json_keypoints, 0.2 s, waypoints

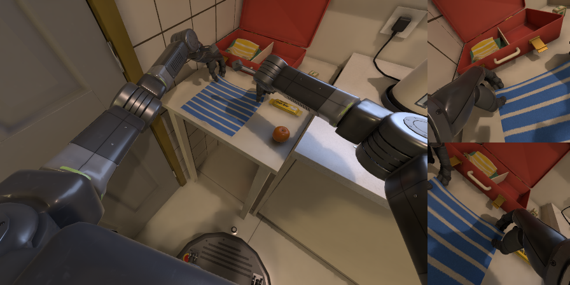R 671 39 860, 11 8 -99, 98 -15 10, 20, tips 15 29 124, 23 64 125, 7 65 125, -10 40 65, -22 39 57. L 746 231 860, 3 -22 -97, -96 26 -9, 21, tips 15 -29 124, 24 -65 126, 6 -65 125, -10 -40 65, -21 -39 59. Base. Head 19 50. Camera 109 26 1320, 53 20 -82, 32 -95 -3
{"right": {"points": [658.1, 28.7, 979.0, 651.3, 41.8, 858.2, 691.0, 35.8, 862.1], "thumb": [14.9, 29.3, 124.1], "index": [23.4, 64.2, 125.1], "middle": [6.5, 65.0, 125.2], "ring": [-9.8, 40.1, 65.4], "little": [-21.7, 39.3, 57.5]}, "left": {"points": [742.0, 257.8, 977.3, 725.9, 236.3, 858.6, 765.2, 225.8, 862.2], "thumb": [15.3, -29.2, 124.1], "index": [23.7, -65.4, 126.0], "middle": [6.4, -64.6, 125.1], "ring": [-9.8, -40.3, 65.0], "little": [-21.2, -38.6, 59.2]}, "base": [0.0, 0.0, 0.000], "head": [0.327, 0.878]}

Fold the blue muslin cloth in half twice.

{"right": {"points": [661.7, 27.3, 980.2, 660.3, 40.0, 859.1, 700.2, 34.0, 864.9], "thumb": [14.9, 28.5, 124.1], "index": [23.1, 64.5, 124.9], "middle": [6.4, 65.0, 124.7], "ring": [-9.8, 39.8, 65.2], "little": [-21.7, 39.3, 59.5]}, "left": {"points": [744.2, 256.7, 977.1, 734.4, 233.6, 858.1, 772.6, 223.4, 863.6], "thumb": [15.4, -29.3, 123.9], "index": [23.4, -64.8, 125.9], "middle": [5.9, -64.1, 124.9], "ring": [-9.8, -40.2, 66.5], "little": [-20.9, -38.7, 59.4]}, "head": [0.327, 0.876]}
